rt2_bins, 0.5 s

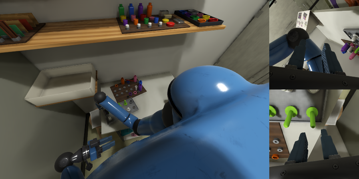R 529 -63 937, 26 1 -97, -5 100 0, 31. L 242 10 1021, -17 -92 -36, 87 3 -50, 36. Base. Head -38 52. Camera 89 -46 1638, 48 -38 -79, -62 -78 0

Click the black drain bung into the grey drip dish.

0 128 128 110 128 128 128 172 128 128 128 128 128 128 158 128 128 128 128 128
